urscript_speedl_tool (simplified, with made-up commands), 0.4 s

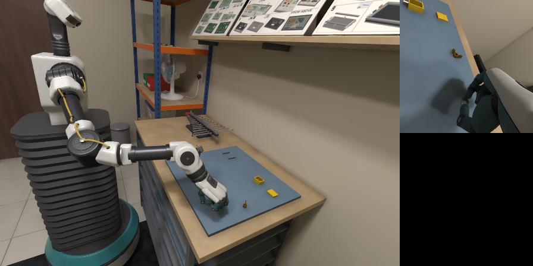R 88 506 479, -1 100 -1, 97 0 -26, 5, tips 18 32 107, 19 59 108, 7 45 64, -10 41 58, -22 41 52. Base. Camera 542, 4 42 91, 100 -9 0

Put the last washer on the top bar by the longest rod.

speedl(in_tool([0.237, -0.036, -0.034, -0.01, 0.00, -0.21]), a=5)
rq_move(255)
set_thumb([0.000, 0.000, 0.000])
set_index([0.000, 0.000, 0.000])
set_middle([0.000, 0.000, 0.000])
set_ring([0.000, 0.000, 0.000])
set_little([0.000, 0.000, 0.000])
set_base([0.000, 0.000, 0.000])
